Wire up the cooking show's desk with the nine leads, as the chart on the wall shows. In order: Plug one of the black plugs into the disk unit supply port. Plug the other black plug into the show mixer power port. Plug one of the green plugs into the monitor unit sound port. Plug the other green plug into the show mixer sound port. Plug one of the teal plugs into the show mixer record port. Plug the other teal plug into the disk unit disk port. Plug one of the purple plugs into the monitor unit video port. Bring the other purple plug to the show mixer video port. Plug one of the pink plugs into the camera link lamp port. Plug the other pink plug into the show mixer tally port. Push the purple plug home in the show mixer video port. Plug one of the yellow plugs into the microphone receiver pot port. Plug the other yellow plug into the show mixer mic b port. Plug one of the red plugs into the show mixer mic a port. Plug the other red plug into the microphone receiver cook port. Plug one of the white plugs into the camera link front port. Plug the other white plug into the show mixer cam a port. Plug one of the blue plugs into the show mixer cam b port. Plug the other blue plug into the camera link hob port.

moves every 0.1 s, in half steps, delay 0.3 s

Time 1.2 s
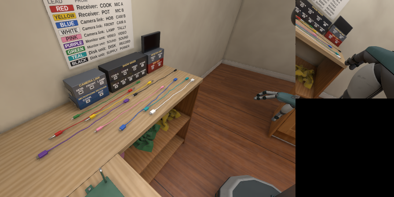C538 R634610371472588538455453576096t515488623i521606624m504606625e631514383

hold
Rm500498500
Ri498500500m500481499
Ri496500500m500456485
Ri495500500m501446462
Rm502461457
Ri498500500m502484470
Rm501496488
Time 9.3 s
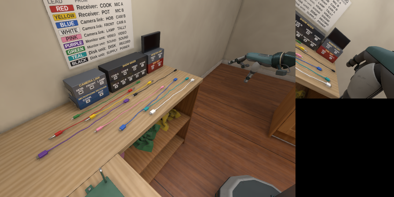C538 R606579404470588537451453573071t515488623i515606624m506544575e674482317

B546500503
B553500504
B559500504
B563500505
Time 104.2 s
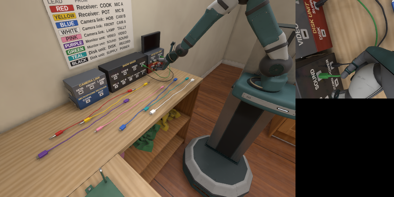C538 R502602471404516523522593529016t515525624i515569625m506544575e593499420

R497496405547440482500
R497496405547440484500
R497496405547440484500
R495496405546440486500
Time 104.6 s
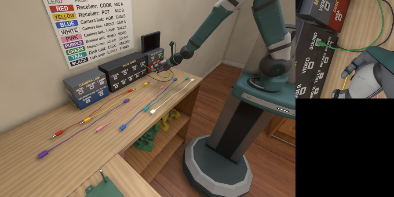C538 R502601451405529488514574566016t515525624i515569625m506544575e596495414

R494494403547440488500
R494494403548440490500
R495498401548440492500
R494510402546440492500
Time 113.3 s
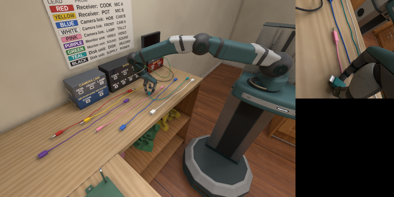C538 R497631432489598486599510497008t515530625i516561626m507545562e557550415

R500488500t501501500i499500500m500500506
R500456500i500498500m500501505
R500428500i500497500m500500503
R500418500m500500502
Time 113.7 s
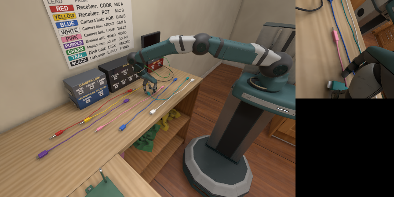C538 R497631432489598486599510497019t514523625i515572625m507543568e557550416

R500430500
R500462500
hold
R500500500
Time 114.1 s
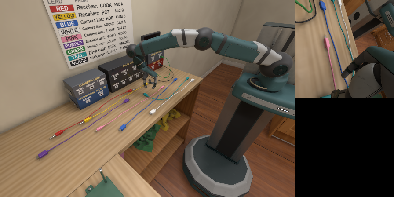C538 R497618432489598486599510497017t515524625i515570625m507543573e559544415

hold
B499500500
B493500500
B483500500
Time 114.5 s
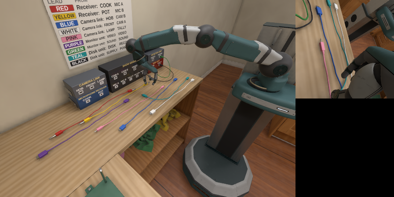C538 R497613432489598486599510497017t515524625i515570625m507543574e559542415

B472500499
B461500498
B452500498
B445500499
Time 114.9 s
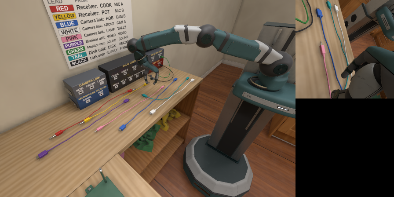C538 R500613435490599486599510497017t515524625i515570625m507543574e561542417

B439500499
B435500498
B433500498
B434500498
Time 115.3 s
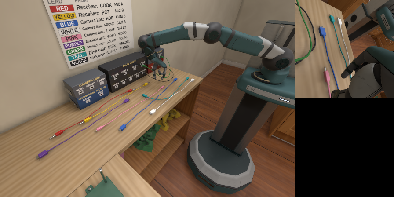C538 R514613452490598486599510497017t515524625i515570625m507543574e574542432

B436500499
B441500499
B447500499
B456500499
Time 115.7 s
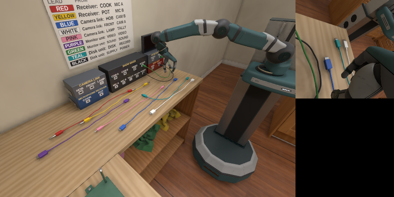C538 R534613474489598486599510496017t515524625i515570625m507543574e593542454

B466500499
B477500499
B488500500
hold
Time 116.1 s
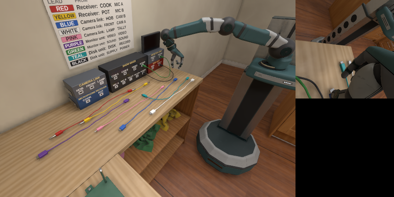C538 R548613491489598486599510496017t515524625i515570625m507543574e609542471

hold
hold
hold
R499500498498498501500
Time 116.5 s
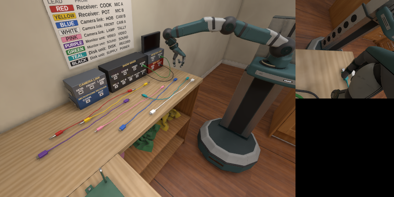C538 R551613494489598486599510496017t515524625i515570625m507543574e613542476

R492500490493484509500
R482502481486466518500
R474500472480450525500
R466502464479438530500
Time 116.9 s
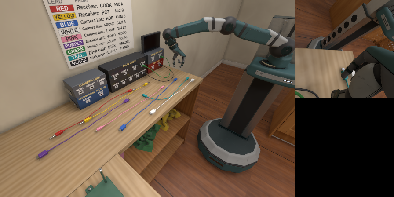C538 R551613493489598485599511498017t515524625i515570625m507543574e613542476

R463502461481432533500
R464502463483430533500
R462502463485428532500
R459502462488426530500
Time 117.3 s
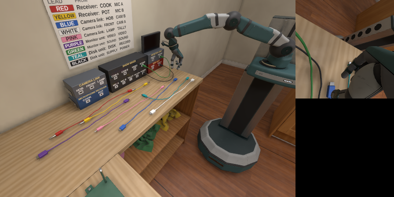C538 R544614486480591465589532533017t515524625i515570625m507543574e615535473

R459502460490426530500
R459502460494426528500
R459500460496426529500
R459500460500426528500
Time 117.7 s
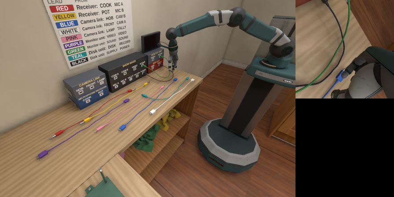C538 R536614477485582445551554567017t515524625i515570625m507543574e616530469

R460500458502426527500
R459500456507426528500
R459498456508426527500
R459498456512426525500
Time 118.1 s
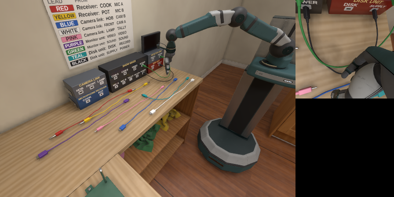C538 R528614468502580440497560580017t515524625i515570625m507543574e616529466

R459500456515426526500
R462500453517428526500
R462500453519428527500
R463500450522428528500
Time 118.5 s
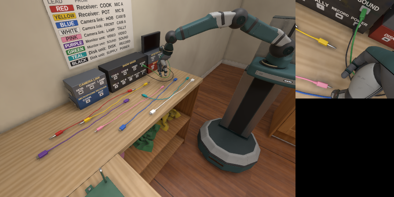C538 R519614459518586452444549567017t515524625i515570625m507543574e615531462

R463498450525430527500
R465498449527432526500
R466500451530432527500
R468502450533432528500
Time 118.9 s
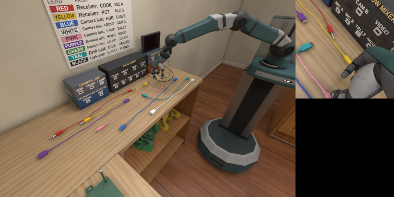C538 R512614450520595477409527531017t515524625i515570625m507543574e614532457

R468502452535434529500
R469502450538438530500
R470504452538440532500
R470506452543440533500
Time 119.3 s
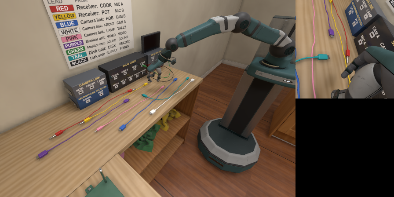C538 R503614441505600507401506485017t515524625i515570625m507543574e613534451

R470518452545442532500
R471532453545448532500
R476544462537458528500
R483542472528470521500
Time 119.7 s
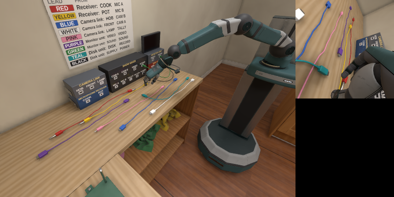C538 R496615432473591532418496443017t515524625i515570625m507543574e613535446

R492526486515484511500
R498510494
hold
hold
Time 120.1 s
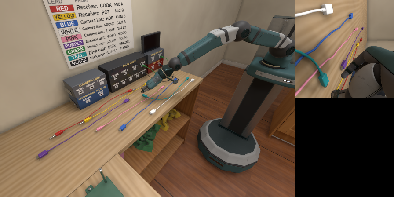C538 R490623425448575542438500422017t515524625i515570625m507543574e611542442

R500514500496504495500
R500528500492508490500
R500538500493508492500
R500536500
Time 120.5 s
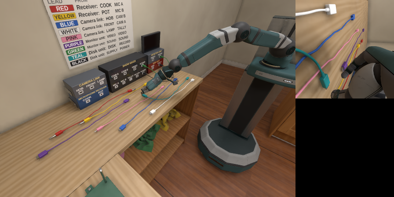C538 R490624425447574542438500422017t515524625i515570625m507543574e611543441

R500522500
Rt500505500i500496500
R500500500500500500500
Rt500505500i500496500
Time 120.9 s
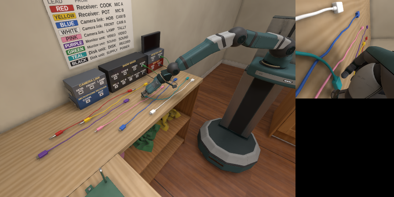C538 R490631425453578540435500424017t515524625i515570625m507543574e610549441

Rt500505500i500496500
Rt500505500i500496500
Rt500505500i501496500
Rt500505500i501495500
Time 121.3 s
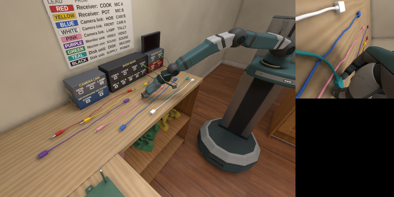C538 R490631425453578540435500424010t515529625i515566625m507543574e610549441

Rt500501500i500499500
Rt500503499i500498499m500500499
R502500499505494507500m500500498
R504502499513488516500t500505499i500496499
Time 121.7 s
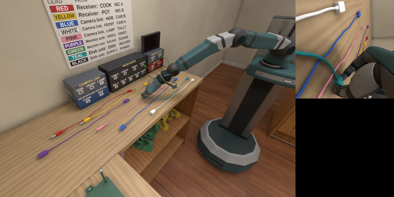C538 R490631425453578540435500424004t515533625i516562626m507543574e610549441

R506504500518482525500m500500498
R506506500522482530500
R504504500519486527500
R503504501514490520500
